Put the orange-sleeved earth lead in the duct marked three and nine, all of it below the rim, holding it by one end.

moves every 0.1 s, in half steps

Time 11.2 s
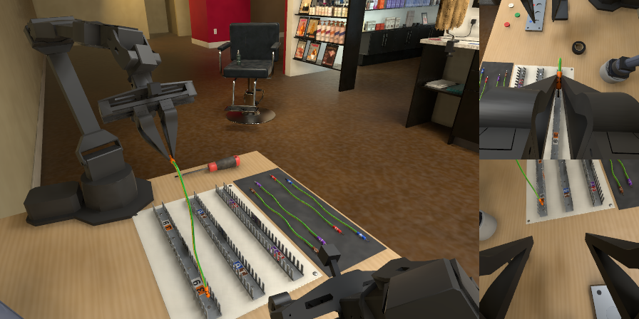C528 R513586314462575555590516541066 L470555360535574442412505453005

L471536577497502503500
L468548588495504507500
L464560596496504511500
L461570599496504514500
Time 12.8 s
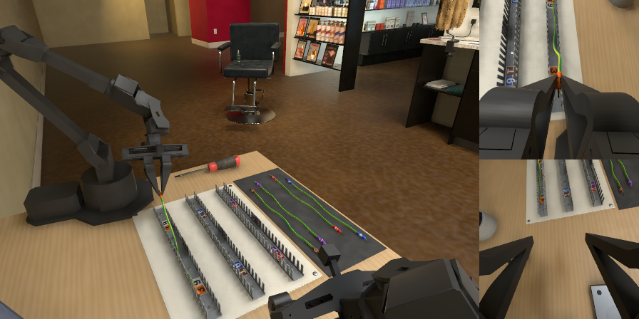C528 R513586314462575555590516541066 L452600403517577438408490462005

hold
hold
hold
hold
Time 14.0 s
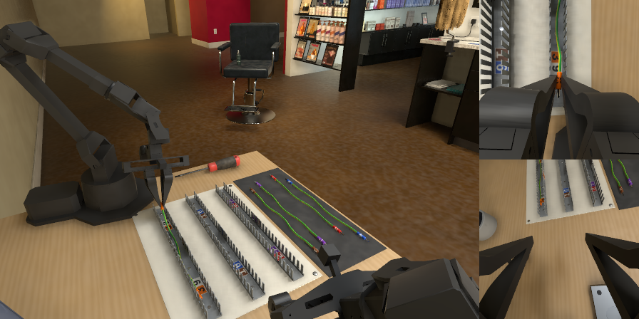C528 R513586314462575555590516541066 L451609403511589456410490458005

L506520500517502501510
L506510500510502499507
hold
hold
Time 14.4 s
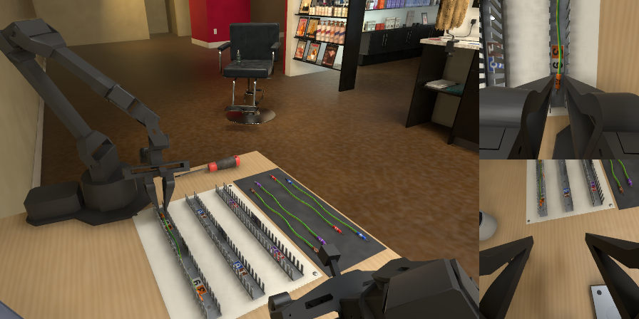C528 R513586314462575555590516541066 L451612403509592462410492458012

hold
hold
L508498501
L510486502496500495500
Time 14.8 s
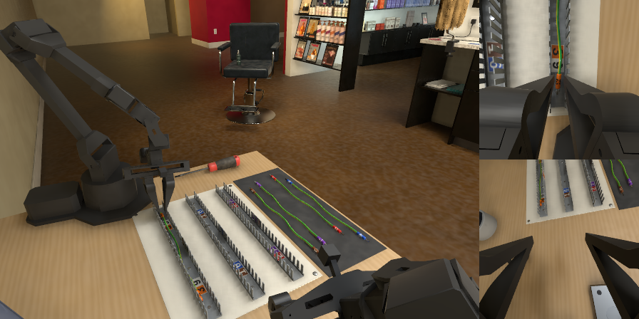C528 R513586314462575555590516541066 L451612403509592462410492458012

L514462507487498490500
L521432522479498484528
L535402541473496481500
L542394559470496481500
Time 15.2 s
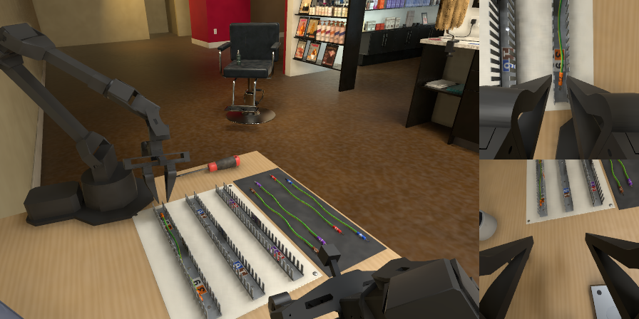C528 R513586314462575555590516541066 L453605406513588455409493460023

L545402572470494483500
L543424571469494485500
L538446563470494486500
L529464546474496488500
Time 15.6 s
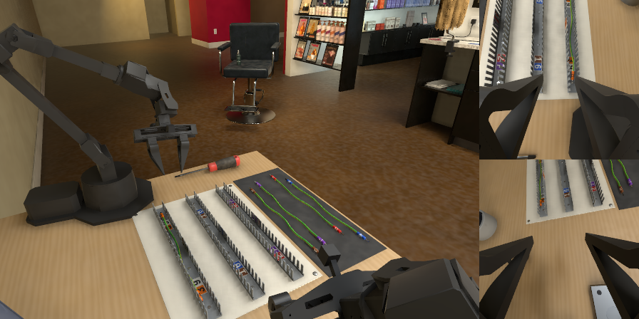C528 R513586314462575555590516541066 L459593417521578441409494459040

L521476527
hold
hold
hold
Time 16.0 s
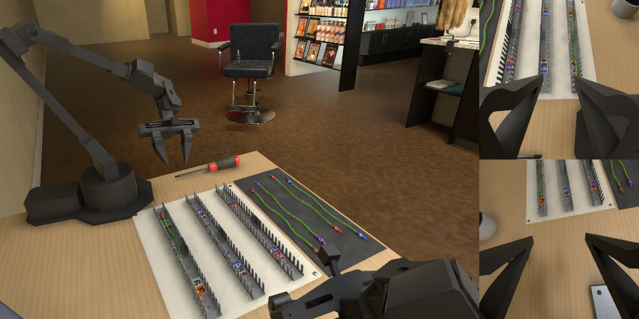C528 R513586314462575555590516541066 L460591420523573436409493459040

hold
hold
hold
hold
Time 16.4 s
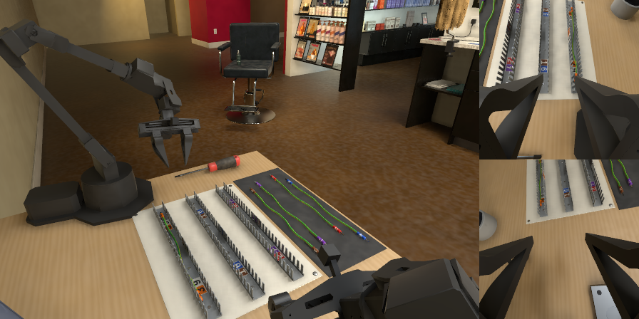C528 R513586314462575555590516541066 L460591420523573436409493459040

hold
hold
hold
hold
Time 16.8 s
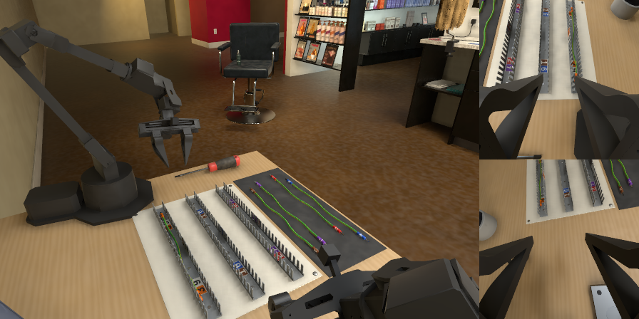C528 R513586314462575555590516541066 L460591420523573436409493459040

done
